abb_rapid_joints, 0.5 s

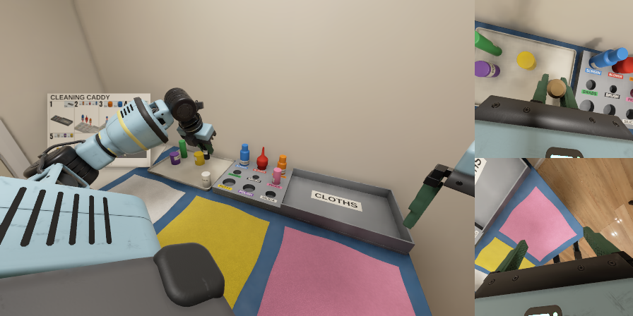R joints 149 7 -92 77 -65 97 -109, 498 19 203, 0 0 -100, 0 -100 0, 110. L joints -5 78 59 108 70 -89 35, 436 619 105, 42 24 -87, 49 -87 0, 22. Torso joints 332. Base. Head 55 30. Camera 190 74 407, 50 71 -50, 82 -57 0
T_ROB_R: MoveAbsJ [148.7,6.5,-92.0,77.0,-64.5,96.8,-108.5], vmax, fine, tool0;
T_ROB_R: g_MoveTo 110.0;
T_ROB_L: MoveAbsJ [-5.0,78.2,58.6,108.2,69.7,-89.2,34.7], vmax, fine, tool0;
T_ROB_L: g_MoveTo 21.9;
Set_torso [331.5];
Set_base [0.0,0.0,0.0];
Set_head [55.1,29.9];

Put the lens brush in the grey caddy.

T_ROB_L: MoveAbsJ [-6.8,91.2,50.4,111.6,72.5,-81.7,51.5], vmax, fine, tool0;
T_ROB_L: g_MoveTo 18.3;
Set_head [55.0,29.9];
